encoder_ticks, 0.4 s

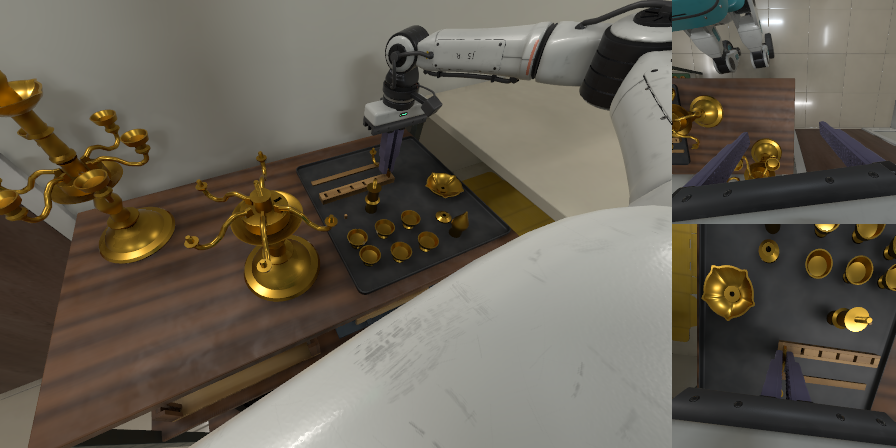R joints 98 58 -110 77 -83 79 -154, 515 -427 40, 0 0 -100, 15 99 0, 7. L joints 143 40 -123 87 -52 98 -142, 450 260 324, 0 0 -100, 0 100 0, 128. Torso joints 274. Base. Head -32 52. Camera 134 -40 476, 53 -33 -78, -53 -85 0
3164,2709,798,2922,1105,2943,293,7,3679,2507,646,3043,1453,3159,432,128,274,0,0,2048,1684,2635

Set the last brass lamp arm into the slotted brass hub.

3205,2715,816,2939,1110,2997,319,0,3679,2507,646,3042,1453,3159,431,128,274,0,0,2048,1685,2635
